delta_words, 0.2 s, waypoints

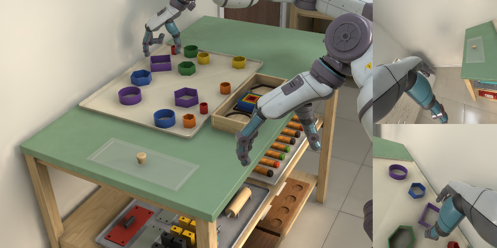R -137 768 1681, 1 100 -1, -100 0 -6, 61, tips 21 3 153, 21 113 155, 9 54 92. L 147 586 799, 0 100 0, 99 0 13, 119, tips 22 14 152, 30 -130 154, 6 -130 154. Base. Camera 843, -3 54 84, 100 6 0

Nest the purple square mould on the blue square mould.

R left 12 down 4 away 13 tipaway 1 tipleft 1 open 1t500500500i500500500m500500500 L right 0 B500500500
